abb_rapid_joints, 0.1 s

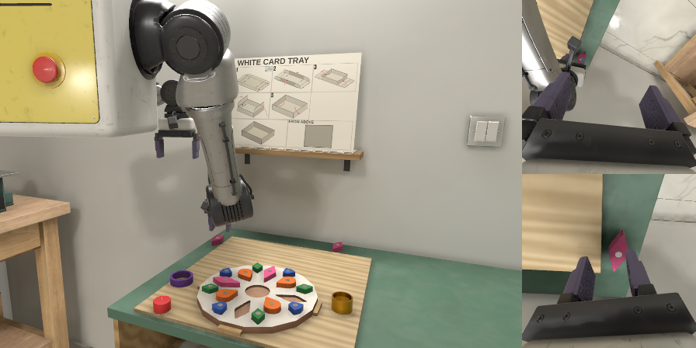R joints 25 6 -18 73 12 -96 19, 542 -182 913, -1 -1 -100, 7 100 -1, 44. L joints 73 7 -82 97 74 -98 88, 443 -76 1166, 0 0 -100, 0 100 0, 94. Torso joints 550. Base. Camera -552 -378 1290, 98 6 -18, 6 -100 1
T_ROB_R: MoveAbsJ [25.1,5.5,-17.7,73.4,12.1,-96.4,19.0], vmax, fine, tool0;
T_ROB_R: g_MoveTo 44.2;
T_ROB_L: MoveAbsJ [73.2,6.6,-81.9,96.8,74.0,-97.8,88.0], vmax, fine, tool0;
T_ROB_L: g_MoveTo 94.0;
Set_torso [549.9];
Set_base [0.0,0.0,0.0];

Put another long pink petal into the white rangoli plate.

T_ROB_R: MoveAbsJ [28.1,3.6,-18.3,65.9,11.3,-91.9,19.1], vmax, fine, tool0;
